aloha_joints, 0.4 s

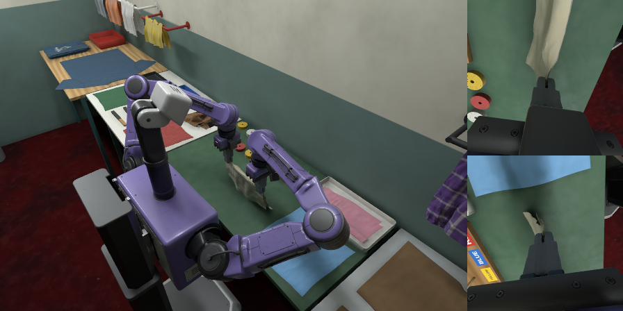R joints 124 39 84 119 -23 -111 29, 365 -83 128, 0 0 -100, -100 8 0, 2. L joints 157 34 48 119 -15 -89 -11, 381 124 127, 0 0 -100, -100 8 0, 2. Torso joints 543. Base. Camera -153 -616 887, 47 62 -63, 78 -62 -3
[2.737, 0.597, 0.844, 2.082, -0.269, -1.552, -0.194, 0.02, 2.172, 0.681, 1.462, 2.069, -0.403, -1.938, 0.510, 0.02, 0.543, 0.000, 0.000, 0.000]

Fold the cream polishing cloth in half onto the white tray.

[2.722, 0.630, 0.938, 2.008, -0.186, -1.721, -0.115, 0.01, 2.252, 0.660, 1.475, 1.994, -0.274, -2.022, 0.519, 0.02, 0.544, 0.000, 0.000, 0.000]
